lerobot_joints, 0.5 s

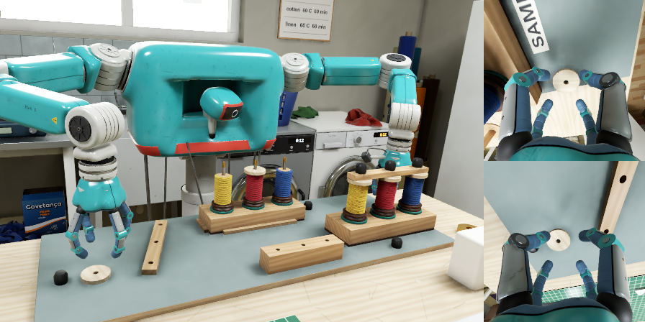R joints 64 66 -66 100 85 -83 17, 463 -326 76, -1 0 -100, 87 49 -1, 60, tips 0 -37 123, 37 0 123, 0 37 123, -37 0 123. L joints 56 87 -72 114 -93 70 -107, 379 413 55, -1 -1 -100, -84 -54 1, 60, tips 0 37 123, 37 0 123, 0 -36 123, -37 0 123. Torso joints 484. Base. Camera 1123 -358 422, -88 39 -28, 39 92 5
{"right_j1.pos": 63.8, "right_j2.pos": 66.3, "right_j3.pos": -66.5, "right_j4.pos": 100.1, "right_j5.pos": 85.5, "right_j6.pos": -83.0, "right_j7.pos": 17.2, "right_grip.pos": 48, "right_thumb_x.pos": 0.0, "right_thumb_y.pos": -36.5, "right_thumb_z.pos": 123.0, "right_index_x.pos": 37.0, "right_index_y.pos": 0.0, "right_index_z.pos": 123.1, "right_middle_x.pos": 0.0, "right_middle_y.pos": 36.9, "right_middle_z.pos": 123.3, "right_ring_x.pos": -36.7, "right_ring_y.pos": 0.0, "right_ring_z.pos": 123.0, "left_j1.pos": 56.3, "left_j2.pos": 86.9, "left_j3.pos": -71.6, "left_j4.pos": 114.3, "left_j5.pos": -92.5, "left_j6.pos": 70.4, "left_j7.pos": -106.7, "left_grip.pos": 47, "left_thumb_x.pos": 0.0, "left_thumb_y.pos": 36.7, "left_thumb_z.pos": 123.3, "left_index_x.pos": 36.7, "left_index_y.pos": 0.0, "left_index_z.pos": 123.0, "left_middle_x.pos": 0.0, "left_middle_y.pos": -36.4, "left_middle_z.pos": 123.1, "left_ring_x.pos": -36.5, "left_ring_y.pos": 0.0, "left_ring_z.pos": 123.3, "t1.pos": 483.6, "forward.pos": 0.0, "left.pos": 0.0, "turn_left.pos": 0.0}

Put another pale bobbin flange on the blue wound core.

{"right_j1.pos": 62.0, "right_j2.pos": 66.1, "right_j3.pos": -66.9, "right_j4.pos": 97.2, "right_j5.pos": 84.5, "right_j6.pos": -81.2, "right_j7.pos": 13.7, "right_grip.pos": 48, "right_thumb_x.pos": 0.0, "right_thumb_y.pos": -36.5, "right_thumb_z.pos": 122.9, "right_index_x.pos": 37.8, "right_index_y.pos": 0.0, "right_index_z.pos": 123.1, "right_middle_x.pos": 0.0, "right_middle_y.pos": 36.7, "right_middle_z.pos": 123.3, "right_ring_x.pos": -36.7, "right_ring_y.pos": 0.0, "right_ring_z.pos": 123.2, "left_j1.pos": 56.4, "left_j2.pos": 86.9, "left_j3.pos": -71.6, "left_j4.pos": 114.3, "left_j5.pos": -92.6, "left_j6.pos": 70.4, "left_j7.pos": -106.6, "left_grip.pos": 47, "left_thumb_x.pos": 0.0, "left_thumb_y.pos": 36.2, "left_thumb_z.pos": 123.5, "left_index_x.pos": 36.5, "left_index_y.pos": 0.0, "left_index_z.pos": 122.9, "left_middle_x.pos": 0.0, "left_middle_y.pos": -36.5, "left_middle_z.pos": 123.0, "left_ring_x.pos": -36.6, "left_ring_y.pos": 0.0, "left_ring_z.pos": 123.3, "t1.pos": 483.6, "forward.pos": 0.2, "left.pos": 0.0, "turn_left.pos": 0.0}
